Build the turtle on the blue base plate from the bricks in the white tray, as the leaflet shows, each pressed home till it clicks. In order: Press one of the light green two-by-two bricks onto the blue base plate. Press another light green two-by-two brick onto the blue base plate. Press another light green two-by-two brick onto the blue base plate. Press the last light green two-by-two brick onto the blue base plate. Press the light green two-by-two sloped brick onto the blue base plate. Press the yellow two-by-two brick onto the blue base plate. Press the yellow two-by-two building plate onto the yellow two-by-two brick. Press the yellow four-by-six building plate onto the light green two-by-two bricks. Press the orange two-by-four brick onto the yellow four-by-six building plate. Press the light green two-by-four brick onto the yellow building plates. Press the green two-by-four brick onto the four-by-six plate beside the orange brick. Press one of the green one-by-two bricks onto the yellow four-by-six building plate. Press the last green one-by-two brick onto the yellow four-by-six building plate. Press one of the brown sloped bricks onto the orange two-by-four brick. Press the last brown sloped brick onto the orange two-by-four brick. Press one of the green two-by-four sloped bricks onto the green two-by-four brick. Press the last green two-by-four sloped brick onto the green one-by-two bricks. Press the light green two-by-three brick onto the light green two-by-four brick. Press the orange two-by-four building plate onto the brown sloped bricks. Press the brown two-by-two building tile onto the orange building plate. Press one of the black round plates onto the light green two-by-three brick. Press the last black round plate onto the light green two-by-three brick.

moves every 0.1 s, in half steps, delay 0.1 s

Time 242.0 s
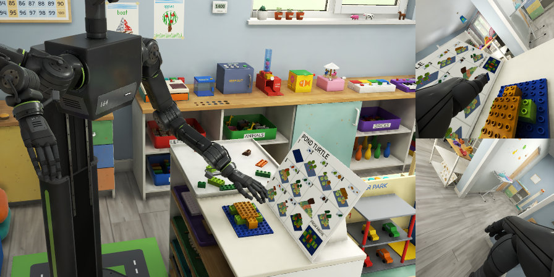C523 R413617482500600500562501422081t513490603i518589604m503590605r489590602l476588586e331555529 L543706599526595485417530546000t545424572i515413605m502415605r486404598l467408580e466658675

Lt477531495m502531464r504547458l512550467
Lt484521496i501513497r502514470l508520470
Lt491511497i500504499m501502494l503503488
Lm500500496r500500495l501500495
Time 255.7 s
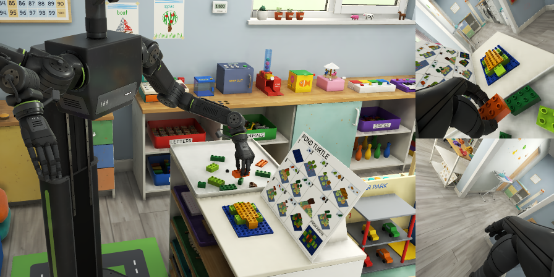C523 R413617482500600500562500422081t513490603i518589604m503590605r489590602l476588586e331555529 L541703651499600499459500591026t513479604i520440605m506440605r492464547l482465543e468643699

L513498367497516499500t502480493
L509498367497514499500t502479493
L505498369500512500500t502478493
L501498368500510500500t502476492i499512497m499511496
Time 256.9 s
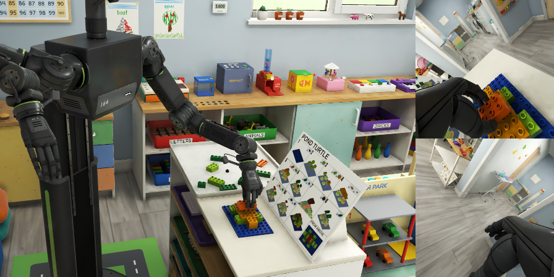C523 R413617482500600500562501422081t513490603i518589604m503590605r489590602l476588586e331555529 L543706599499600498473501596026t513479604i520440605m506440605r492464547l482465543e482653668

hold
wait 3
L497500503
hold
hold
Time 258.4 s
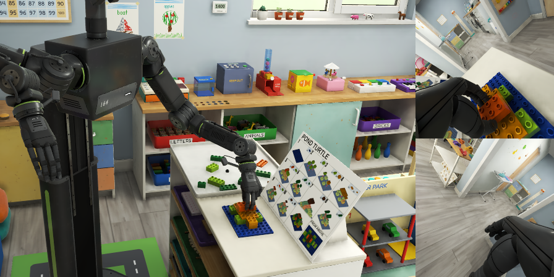C523 R413617482500600500562501422081t513490603i518589604m503590605r489590602l476588586e331555529 L543708599500600500474500596026t513479604i520440605m506440605r492464547l482465543e482653667

L498506501
L498506501
Lt503476491
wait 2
L498502501t504475491i498513497m499512496
L498498501502500499500t504474490
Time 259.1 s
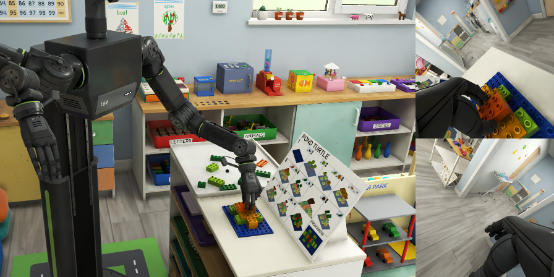C523 R413617482500600500562501422081t513490603i518589604m503590605r489590602l476588586e331555529 L543709599500600500474500596026t513479604i520440605m505440605r492464547l482465543e482653667

L498496501i498514496
L500494500t502474491m500512496
hold
hold
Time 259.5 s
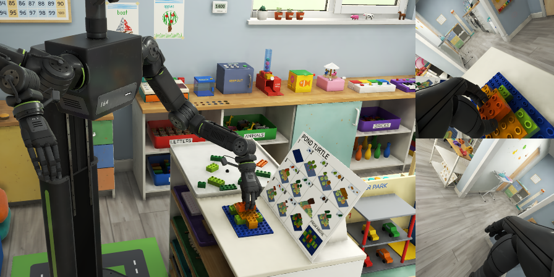C523 R413617482499600500562501422081t513490603i518589604m503590605r489590602l476588586e331555529 L543708599501600501474499596026t514479604i519440605m505440605r492464547l482465543e482653667

L498500501t502476492i499513497m500511497
Lt501477492i499512497m500510497
Lt501478493
Lt501480493i499511497
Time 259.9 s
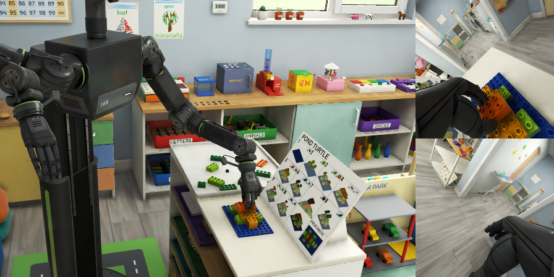C523 R413617482500600500562501422081t513490603i518589604m503590605r489590602l476588586e331555529 L543708599501600501474500596026t513479604i519440605m506440605r492464547l482465543e482653667

L499502503500502500500t501480494m500509497
L499504503500504500500
Lt502478492i499512497m499510496
L501504502t502476492m499511496
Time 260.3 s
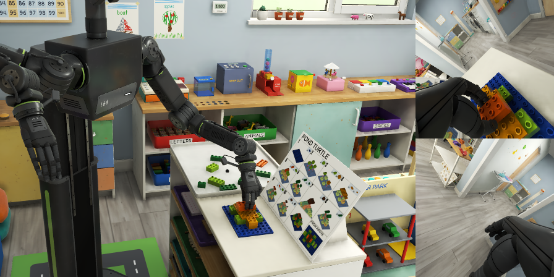C523 R413617482500600500562501422081t513490603i518589604m503590605r489590602l476588586e331555529 L543708599500600501475499597026t513479604i519440605m506440605r492464547l482465543e482653667

L501506502t502475491i499512497
Lt503472489i499514496m500513495
L499508503
hold
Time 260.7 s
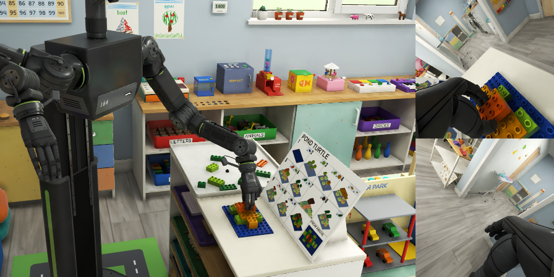C523 R413617482500600500562501422081t513490603i518589604m503590605r489590602l476588586e331555529 L543708599500600501475499597026t513479604i520440605m506440605r492464547l482465543e483653667

L499506503t502473490i498514496
Lt502474491m499512496
Lt502475491i498513497m499511496
Lt502477492i498512497m499510497
Lt502478493i499511498
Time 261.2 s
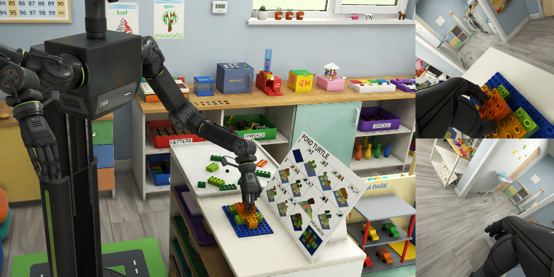C523 R413617482500600500562501422081t513490603i518589604m503590605r489590602l476588586e331555529 L543709599501600500475500597026t513479604i519440605m506440605r492464547l482465543e483653667

Lt502479493
Lm499509497
L500502500t502480494i499510497
L500498500t502481494
L500496500t502480494
L500494500500498500500t502477492i498512497m500511496
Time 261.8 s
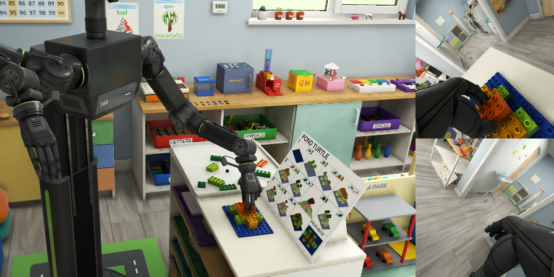C523 R413617482500600500562501422081t513490603i518589604m503590605r489590602l476588586e331555529 L543709599501600501475500597026t513479604i520440605m505440605r492464547l482465543e483653667

Lt503473490i498514496m500513495
Lt503472489i498515496
Lt503470488m499514495
Li499516496
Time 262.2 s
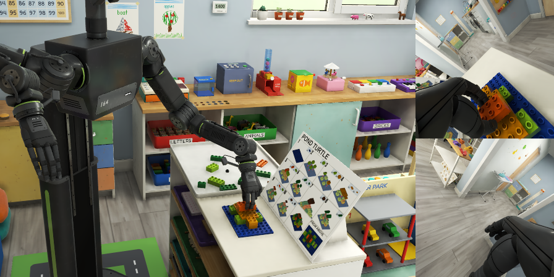C523 R413617482500600500562501422081t513490603i518589604m503590605r489590602l476588586e331555529 L543708599500600501475499597026t513479604i519440605m506440605r492464547l482465543e483653667

hold
Lt503472489i499515496
L499502503t503474490i499514496m500512496
L499504503501500502500t502476492i499512497m500511497
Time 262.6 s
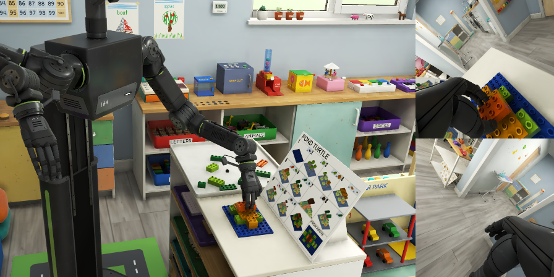C523 R413617482500600500562501422081t513490603i518589604m503590605r489590602l476588586e331555529 L543708599500600501475499597026t513479604i520440605m505440605r492464547l482465543e483653667

Lt502478493m500510497
L499506503t502479493i498511497
Lt502480494i498510498m499510497
L499506503t502481494m499509497
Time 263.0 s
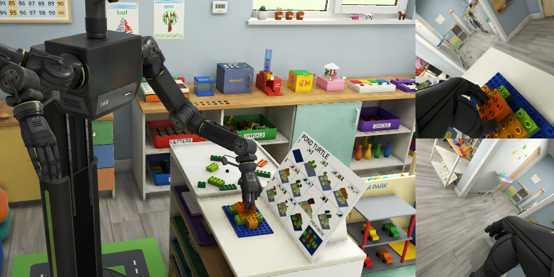C523 R413617482500600500562501422081t513490603i518589604m503590605r489590602l476588586e331555529 L543708599500600501475499597026t513479604i520440605m506440605r492464547l482465543e483653667

L501506502t502480494
L500508500t502479493i499511497m500510496
Lt502477492i499513497m500511496
Lt502475491m499511496
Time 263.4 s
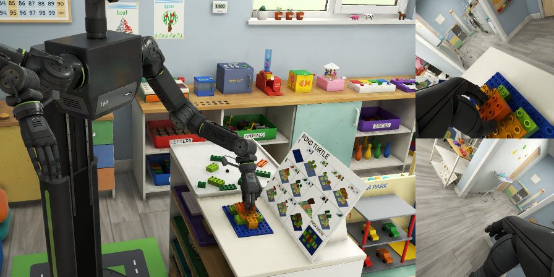C523 R413617482500600500562501422081t513490603i518589604m503590605r489590602l476588586e331555529 L543709599499600501475499597026t513479604i519440605m505440605r492464547l482465543e483653667

Lt503472489i499514496m499512496
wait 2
L499510503t503473490
L499514503
L499518503t502475491i499512497m500511497
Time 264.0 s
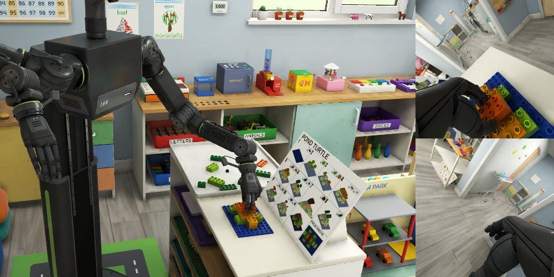C523 R413617482500600500562500422081t513490603i518589604m503590605r489590602l476588586e331555529 L543709599500600501475499597026t513479604i519441605m505441604r492464547l482465543e483653667

L499520503
L501524502t502476492m500510497
L501528502i499511497
L499530503i499512497m499511497
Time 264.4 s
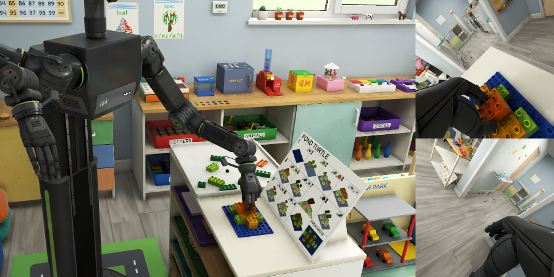C523 R412617482500600500562500422081t513490603i518589604m503590605r489590602l476588586e331555529 L543709599500600500474500597026t513479604i519441605m506441604r492464547l482465543e483653666

L499532503t503473491i499513497m499512497
Lt503470488i499515496m499513496
Lt503469487m499514495
L499512503
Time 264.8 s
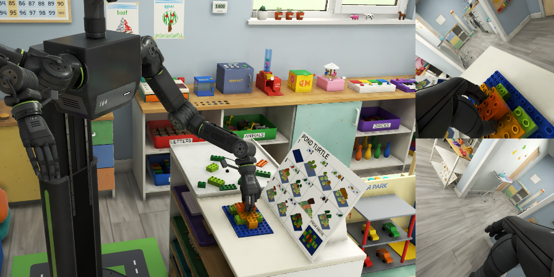C523 R412617482500600500562500422081t513490603i518589604m503590605r489590602l476588586e331555529 L543710599500600500474500597026t513479604i519441605m505441604r492464547l482465543e483653666

L499500503t503468487i499516496
L501498502t504468486m500515495
Lt504469487
Lt503471489i498514496m500513496
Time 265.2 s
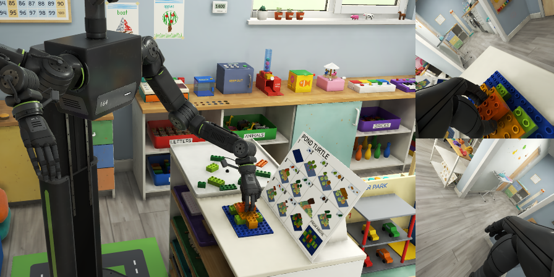C523 R413617482500600500562501422081t513490603i518589604m503590605r489590602l476588586e331555529 L543710599500600501475499597026t513479604i520441605m505441604r492464547l482465543e483653667

Lt503475491i498513496m499512496
Lt502478493i498511497m499510497
Lt502481494i499510497m499509497
Lt501490498i500505499m500505499
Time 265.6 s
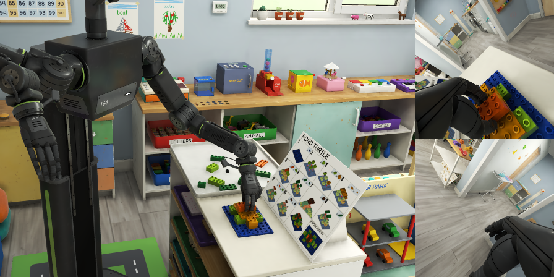C523 R413617482500600500562501422081t513490603i518589604m503590605r489590602l476588586e331555529 L543710599500600501475499597026t513479604i520440605m505440605r492464547l482465543e483653667

Lt500499500i501500500m501500500
Lt500501500i500499500m500499500
Lt500501500i500498500m500498500
Lt500501500i500498500m500498500
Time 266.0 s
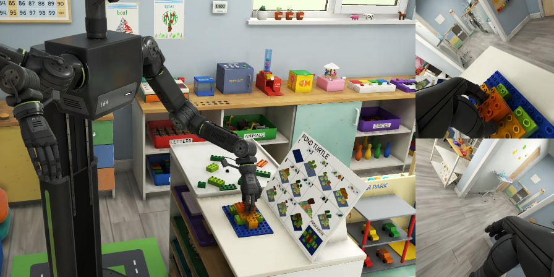C523 R413617482500600500562501422081t513490603i518589604m503590605r489590602l476588586e331555529 L543710599500600501475499597030t512481604i520439605m506439605r492464547l482465543e483653666

Lt500502500i500497500m500497500
Lt500507500i500494500m500494500r500500502l500501502
Lt500506500i500497500m500496500r500501503
Lt500504500m500499500r500501506l501502505
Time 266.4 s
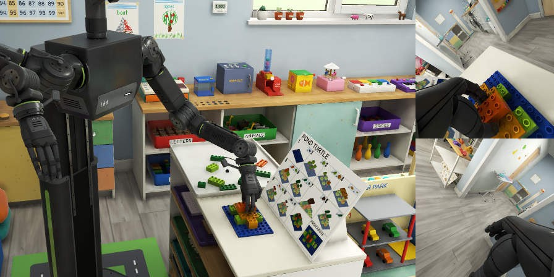C523 R413617482500600500562501422081t513490603i518589604m503590605r489590602l476588586e331555529 L543710599500600501475499597036t512484604i520436605m506435605r492464547l482465543e483653667

Lt500501500r500501505l500500503
Ll500500503
Lr500500502
L498500501r500500502
Ll501501502
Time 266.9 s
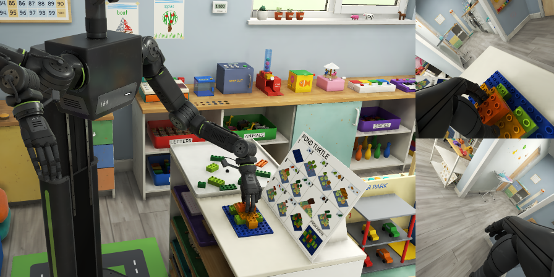C523 R413617482500600500562501422081t513490603i518589604m503590605r489590602l476588586e331555529 L543710599500600501475499597041t512488604i520434605m506434605r492466553l482466548e483653666

L499496503
L499486503
L499480503495502498500
L499480503483502494500
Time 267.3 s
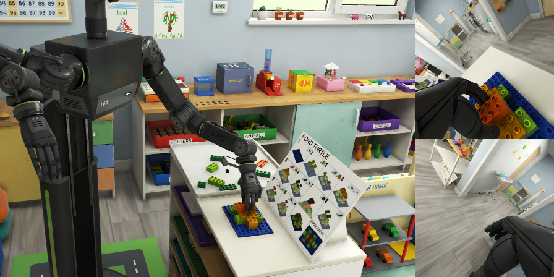C523 R413617482500600500562501422081t513490603i518589604m503590605r489590602l476588586e331555529 L543708599500600501475499597041t512488604i520434605m506434605r492466555l482467550e483653667

L498484505471502492500
L499484507464500491500
L501480508464500491500
L501474508464500491500
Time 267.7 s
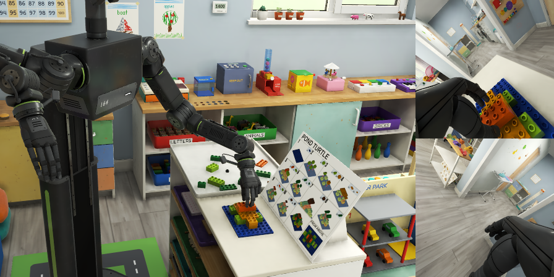C523 R413617482500600500562501422081t513490603i518589604m503590605r489590602l476588586e331555529 L543705599503599488476512596041t512488604i520434605m506434605r492466555l482467550e480654671

L500476506471500492500
hold
L501494502
hold
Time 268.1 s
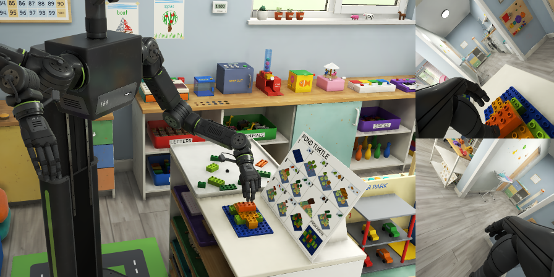C523 R413617482500600500562501422081t513490603i518589604m503590605r489590602l476588586e331555529 L543701599508595471477530592041t512488604i520434605m506434605r492466555l482467550e476654673

hold
Li500499500
L498502501t513493501i501491500m500496501r500501501
Lt535477495i501473496m500483502r500502512l500501503
Lt544458481i502458486m499463498r497481539l497494524
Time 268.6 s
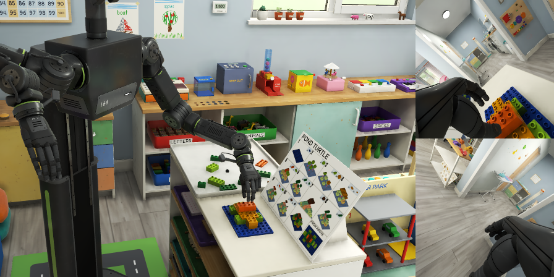C523 R413617482500600500562501422081t513490603i518589604m503590605r489590602l476588586e331555529 L543701599508595471477530592042t520485605i521429605m506432606r492466556l482467550e476655673

Lt531446467i501460480m498449485r493437540l489465537
Lt499444462i501476484m498461484r494412511l483435520
Lt488463473i500489491m499479487l486437497
Lt488482487i500494494m499491493r500476489l495470491
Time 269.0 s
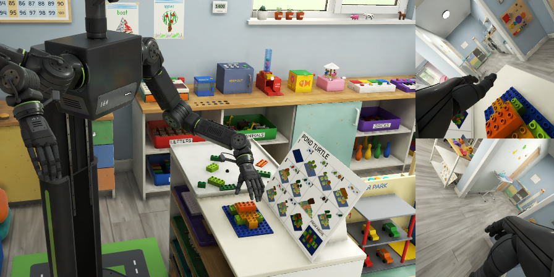C523 R413617482500600500562501422081t513490603i518589604m503590605r489590602l476588586e331555529 L543701599508595471477530592028t557423569i522385587m504380594r485395596l468421587e476655673

Lt496498499i497505505m499501501r500498498l500493494
Lt498512508i492530520m499532515r501522512l501505504
Lt491525512i493559523m500573504r503558509l505530510
Lt481535507i496567513m502578474r505577479l512558494
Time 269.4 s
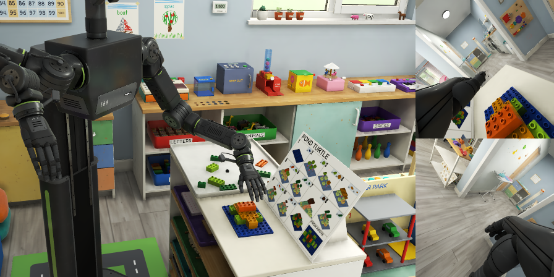C523 R413617482500600500562501422081t513490603i518589604m503590605r489590602l476588586e331555529 L543701599508595471477530592010t546420569i517399598m503395602r486396595l467406580e476655673

Lt474537496i499546502m502552458r505558458l513556472
Lt481525495i500522497r503524461l504533466
Lt488515495l504508477
Lt495503497i500502499m500500496r500500494l503500491
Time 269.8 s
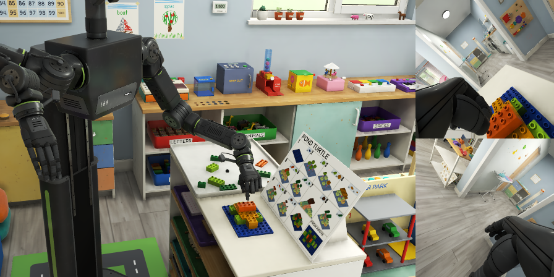C523 R413617482500600500562501422081t513490603i518589604m503590605r489590602l476588586e331555529 L543701599508595471477530592000t522459569i514455606m505463565r492466559l479468556e476655673

Lt498502499i500501500
L501510502t499502500i500503499
L501520502t499502500
L500528500
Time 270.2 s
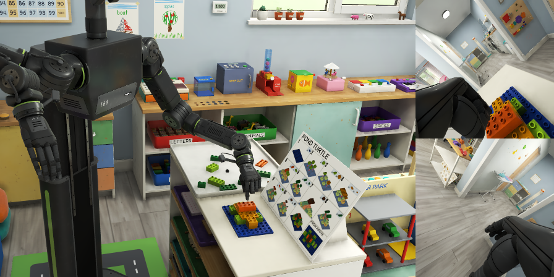C523 R413617482500600500562501422081t513490603i518589604m503590605r489590602l476588586e331555529 L543702599508595471477530592000t518462568i514458605m505463562r491466556l481468551e476655673

L498528501
L499524503
L499520503
L501518502
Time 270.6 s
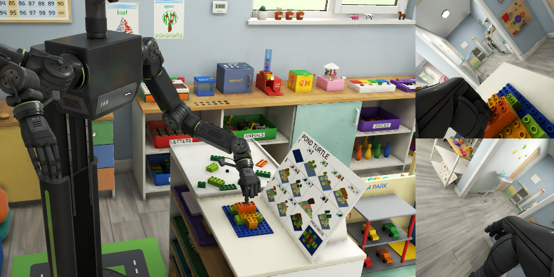C523 R413617482500600500562501422081t513490603i518589604m503590605r489590602l476588586e331555529 L543706599508595471477530592000t518463568i514460604m505463562r491466556l481468551e476655672

L500516500i500501500
L501522502500498500500i500501500
L501526502
L501530502i500499500
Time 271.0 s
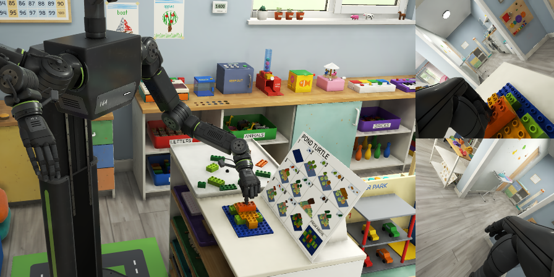C523 R412617482500600500562500422081t513490603i518589604m503590605r489590602l476588586e331555529 L543706599508595470476531592000t518463568i515461604m505463562r491466556l481468551e476655671

L501534502
L500538500i500498501
L500542500i500499500
hold
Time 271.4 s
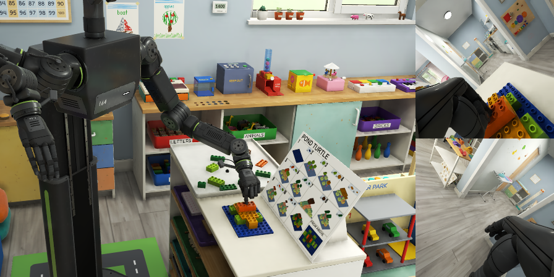C523 R411617482500600500562500422081t513490603i518589604m503590605r489590602l476588586e331555529 L543706599509595469476532592000t518463567i515461604m505463562r491466556l481468551e476656670

hold
L500534500
L500524500
L501512502
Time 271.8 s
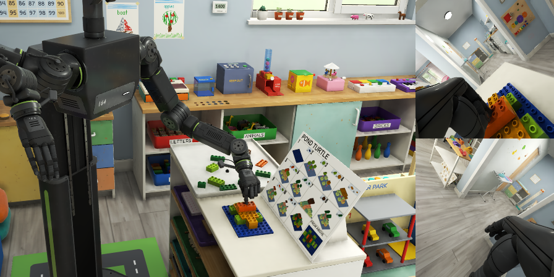C523 R411617482500600500562500422081t513490603i518589604m503590605r489590602l476588586e331555529 L543706599509595469476533591000t518463567i515461604m505463562r491466556l481468551e476656670

L501498502
L510480504
L520466507
L519466505i500499500
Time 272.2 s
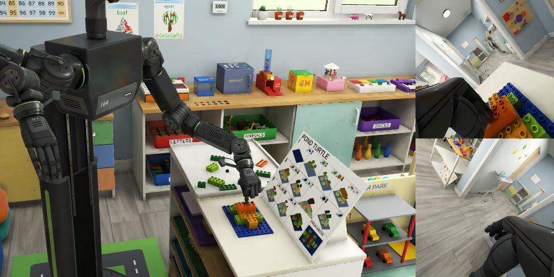C523 R413617482499600500562501422081t513490603i518589604m503590605r489590602l476588586e331555529 L544706599508595470476531592000t518463567i515462604m505463562r491466556l481468551e476656671

L510480504
Li500499500
Li499498501
hold
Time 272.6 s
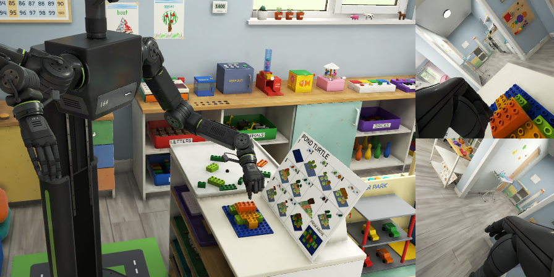C523 R413617482500600500562501422081t513490603i518589604m503590605r489590602l476588586e331555529 L546701600508595470476531592000t518463567i515462604m505463562r491466556l481468551e478654672

Li500499501
L494508496i500499500
L484516487498502501500
L480522482
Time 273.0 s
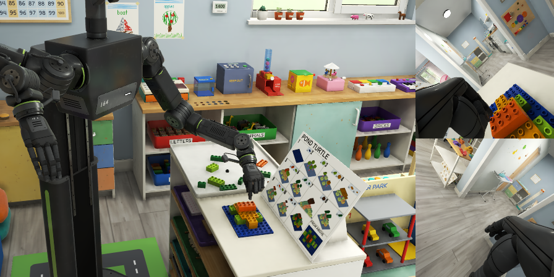C523 R413617482500600500562501422081t513490603i518589604m503590605r489590602l476588586e331555529 L546701599508595470476531592000t518463567i515461604m505463562r491466556l481468551e478654672

L487522488i500501500
L493520494
L497518499i500501500
L498516501i500499500
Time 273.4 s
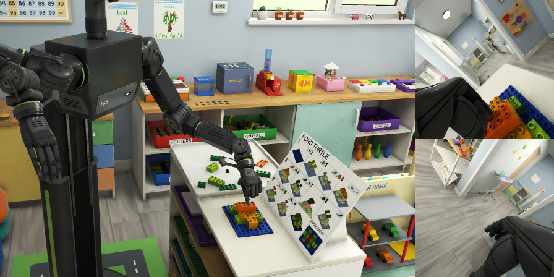C523 R413617482500600500562501422081t513490603i518589604m503590605r489590602l476588586e331555529 L544705597507595470477531592000t518463567i515461604m505463562r491466556l481468551e477655670

L499516503
L499516503
L499518503
L499520503
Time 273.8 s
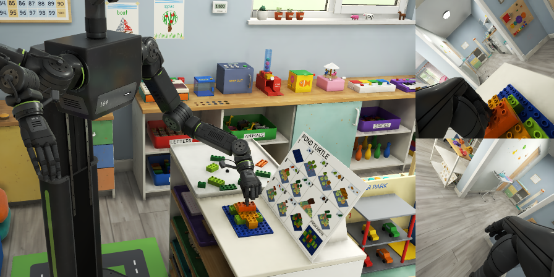C523 R413617482500600500562500422081t513490603i518589604m503590605r489590602l476588586e331555529 L544706597508595469477532592000t518463567i515461604m505463562r491466556l481468551e477656670

L499524503
L499528503i499498501
L498532501
L500536500i499498501
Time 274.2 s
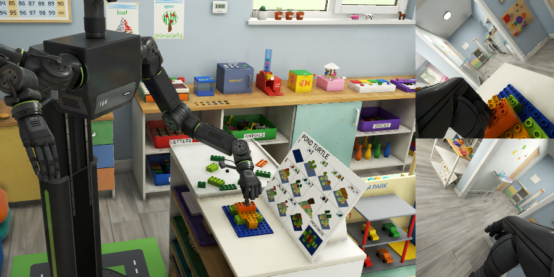C523 R412617482500600500562500422081t513490603i518589604m503590605r489590602l476588586e331555529 L544706597508595469477532592000t518463567i515461604m505463562r491466556l481468551e477656669

L500540500i499497501
L500542500
Li500502499
L502530504i501506498
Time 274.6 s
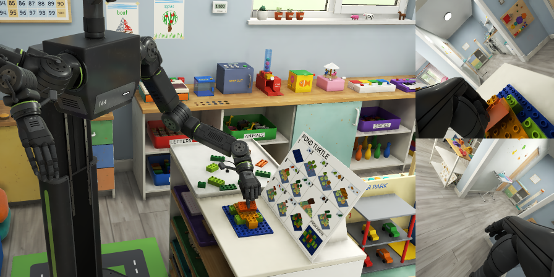C523 R412617482500600500562500422081t513490603i518589604m503590605r489590602l476588586e331555529 L544708597508595469477532592000t518463567i513449607m505463562r491466556l481468551e477656668

L500508506i502511498
L501494508i502514497
L500482506i502517496
L506468504i501511497
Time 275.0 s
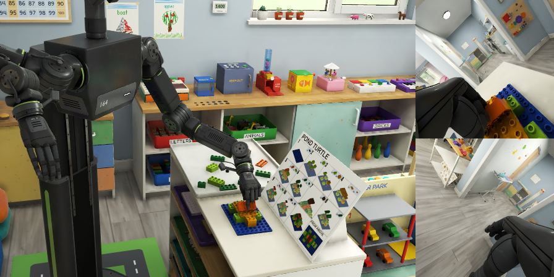C523 R413617482500600500562500422081t513490603i518589604m503590605r489590602l476588586e331555529 L544708597508595469477532592000t518463567i514455606m505463562r491466556l481468551e476656668

L517456504i501507497
L520458507
Li500499500
Li499496502
